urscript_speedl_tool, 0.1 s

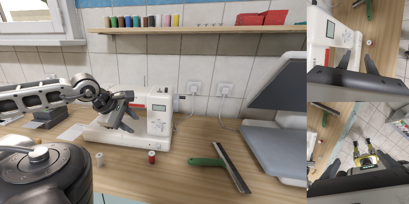R 178 5 69, 0 100 0, 56 0 -83, 110. L -73 272 423, 48 78 40, -26 56 -79, 42. Camera 468, 0 41 91, 100 0 0

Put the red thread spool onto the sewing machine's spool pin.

speedl(in_tool([0.000, 0.000, 0.000, 0.00, 0.00, 0.00]), a=5) # right
rq_move(0) # right
speedl(in_tool([-0.003, 0.090, 0.250, -0.23, 0.56, -1.68]), a=5) # left
rq_move(158) # left
